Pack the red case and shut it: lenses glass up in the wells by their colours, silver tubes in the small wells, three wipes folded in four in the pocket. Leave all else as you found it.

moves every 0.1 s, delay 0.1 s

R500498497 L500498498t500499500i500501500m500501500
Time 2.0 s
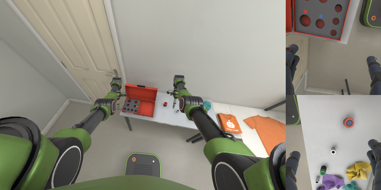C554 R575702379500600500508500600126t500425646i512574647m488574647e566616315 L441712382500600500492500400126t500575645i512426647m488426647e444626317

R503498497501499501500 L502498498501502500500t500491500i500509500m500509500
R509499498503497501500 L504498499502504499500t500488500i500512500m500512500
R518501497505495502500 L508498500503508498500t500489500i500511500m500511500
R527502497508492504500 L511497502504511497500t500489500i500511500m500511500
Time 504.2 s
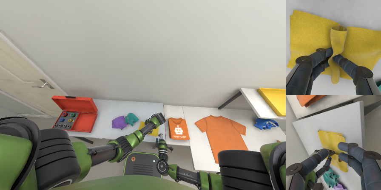C554 R532713295498576565478563426018t500482645i512517647m488517647e602641224 L514729322502600500400502506000t500507647i512495648m488494648e466651267

L498486499500500494500
L499484499500500494500
L498484499500500493500
L498483499500500493500
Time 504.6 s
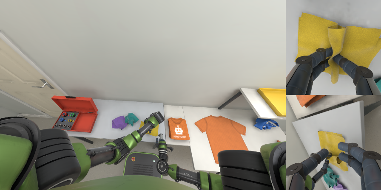C554 R532713295498576565478563426018t500482645i512517647m488517647e602641224 L514724322510600499401510506000t500507647i512495648m488494648e462652265

L498484499499500493500
L498484499500500492500
L498485500500500491500
L497485499501500490500
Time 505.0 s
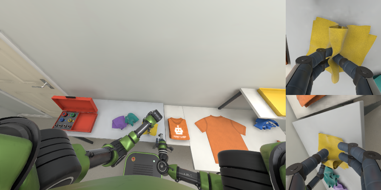C554 R532713295498576565478563426018t500482645i512517647m488517647e602641224 L514718322519598499402519506000t500507647i512495648m488494648e457653262

L498485499501500490500
L498485499500500489500
L498484500500500489500
L498484499501500489500
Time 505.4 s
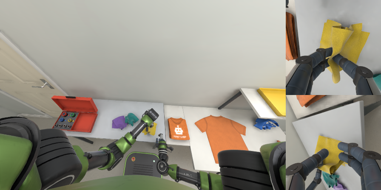C554 R532713295498576565478563426018t500482645i512517647m488517647e602641224 L514714322530595499405530506000t500507647i512495647m488494648e454654259

L498483499501499489500
L498484499501500490500
L498485499501500490500
L498487499500500492500
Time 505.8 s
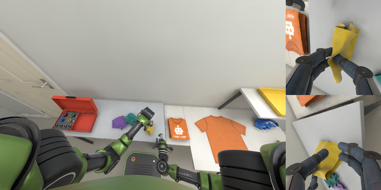C554 R532713295498576565478563426018t500482645i512517647m488517647e602641224 L514707322544590500410543506000t500507647i512495647m488494648e449655255

L499490499500500494500
L499493499500500496500
L499496499500500497500
hold
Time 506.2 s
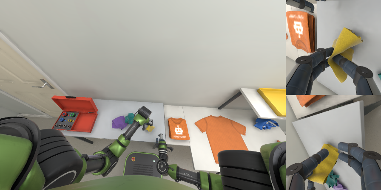C554 R532713295498576565478563426018t500482645i512517647m488517647e602641224 L514704322550587500414550506000t500507647i512495647m488494648e447655253

hold
hold
hold
hold
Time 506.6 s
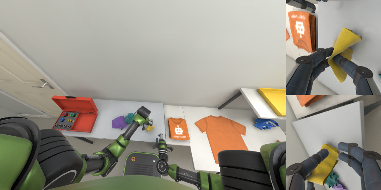C554 R532713295498576565478563426018t500482645i512517647m488517647e602641224 L514704322551586500414551506000t500507647i512495647m488494648e447655253

hold
hold
hold
hold
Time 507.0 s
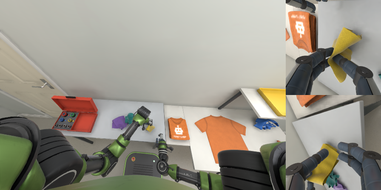C554 R532713295498576565478563426018t500482645i512517647m488517647e602641224 L514704322551586500414551506000t500507647i512495647m488494648e447655253

hold
hold
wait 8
L495497499501500499500
L490493499502500499500
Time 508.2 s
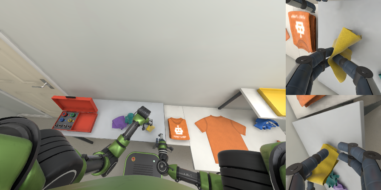C554 R532713295498576565478563426018t500482645i512517647m488517647e602641224 L513704322551586500414551506000t500507647i512495647m488494648e447655253

L483488500504499498500
L478485500504499497500
L472482500505499496500
L469481500506500495500
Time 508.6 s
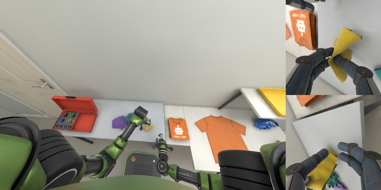C554 R530710294499576565478563426018t500482645i512517647m488517647e600638223 L506697322553585504415553508000t500507647i512495647m488494648e441653247

L466482501506500495500
L464485501505499496500
L463488502503499500500
L463491502502499504500
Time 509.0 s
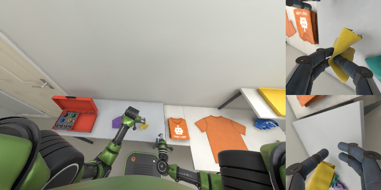C554 R532713295498576565478563426018t500482645i512517647m488517647e602641224 L496693323558581509419557511000t500507647i512495647m488494648e439655240

L463494503501500507500
L463497502500500508500
L462499502500499508500
L462500502500499507500
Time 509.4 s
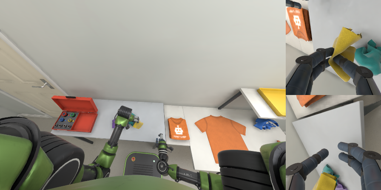C554 R532713295498576565478563426018t500482645i512517647m488517647e602641225 L484691324553584511415552511000t500507647i512495647m488494648e440655238

L462499503500499507500
L462499503500500507500
L463500503500500507500
L463500503500500507500
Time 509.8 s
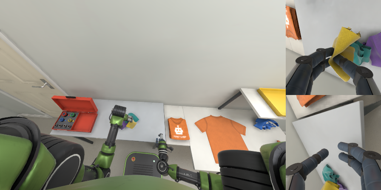C554 R532713295498576565478563426018t500482645i512517647m488517647e602641225 L468691326544589511410543510000t500507647i512495647m488494648e441654236

L463500503500499507500
L462500502500499507500
L462500502500499507500
L462500503500500508500
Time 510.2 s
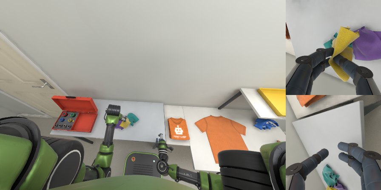C554 R532713295498576565478563426018t500482645i512517647m488517647e602641224 L455692327537592511407536510000t500507647i512495647m488494648e443654236

L463500503500500508500
L463500503500500508500
L462500503500499507500
L462500503500499506500t500480489
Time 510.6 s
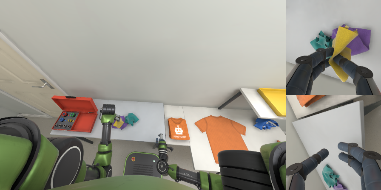C554 R532713295498576565478563426018t500482645i512517647m488517647e602641225 L441692329528595511404527510000t500507647i512495647m488494648e444655238

L462500504499500506500
L462501504499500505500
L463501504499500505500
L463501504499500504500
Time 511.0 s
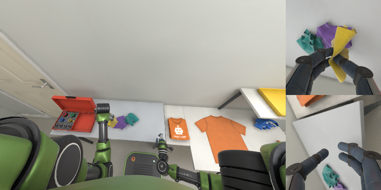C554 R532713295498576565478563426018t500482645i512517647m488517647e602641225 L427692331522597510403522509000t500506647i512495647m488494648e445655241

L463501505499500504500
L462501505499500504500
L462501505499500504500
L462501505499500504500
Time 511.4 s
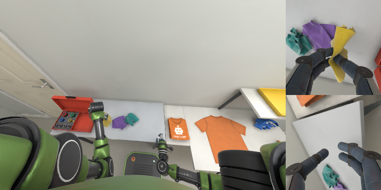C554 R532713295498576565478563426018t500482645i512517647m488517647e602641224 L414693333518598509402517509000t500506647i512495647m488494648e444655247

L463501505499499504500
L463501505499499505500
L463501504499500505500
L462501505499500504500
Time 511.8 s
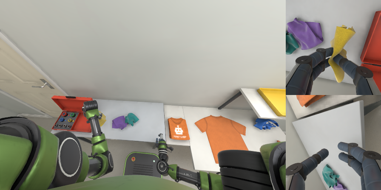C554 R532713295498576565478563426018t500482645i512517647m488517647e602641224 L400693335513599507401513508000t500506647i512495647m488494648e442655252

L462502504499500504500
L462501505499500504500
L463502505499500504500
L463501505499500504500
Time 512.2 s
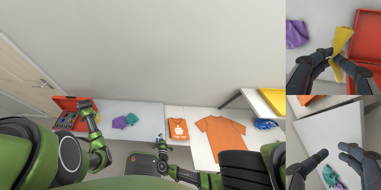C554 R532713295498576565478563426018t500482645i512517647m488517647e602641224 L386694337509599506401509508000t500506647i512495647m488494648e438655259

L463502504499500504500
L463502504499500504500
L463503504499500504500
L462503504
